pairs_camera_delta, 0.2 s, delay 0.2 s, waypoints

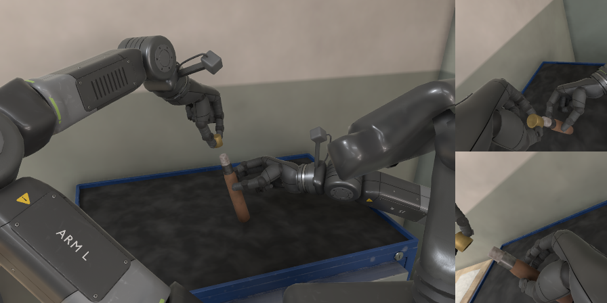R 18 66 817, -94 34 -8, -22 -39 89, 19, tips 15 29 124, 24 63 125, 6 64 125, -10 42 56, -22 42 51. L -24 -29 753, 25 87 43, -38 50 -78, 8, tips 15 -30 124, 15 -62 125, 7 -45 62, -10 -43 56, -22 -42 51. Camera 494, 1 -91 -41

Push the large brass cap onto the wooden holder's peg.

R: position x=+0 y=-1 z=-1 rotation rx=+0.2 ry=+0.1 rz=-0.5 grip=-15 thumb thumb_x=+3 thumb_y=+26 thumb_z=-10 index index_x=-2 index_y=-13 index_z=-5 middle middle_x=-1 middle_y=-12 middle_z=-5 ring ring_x=+0 ring_y=+0 ring_z=+0 little little_x=+1 little_y=-1 little_z=+1 | L: position x=+8 y=+7 z=+18 rotation rx=+0.6 ry=-0.4 rz=-1.3 grip=-8 thumb thumb_x=+2 thumb_y=-15 thumb_z=-4 index index_x=+3 index_y=+15 index_z=-5 middle middle_x=+0 middle_y=+0 middle_z=+1 ring ring_x=+0 ring_y=+0 ring_z=+0 little little_x=+0 little_y=+0 little_z=+0
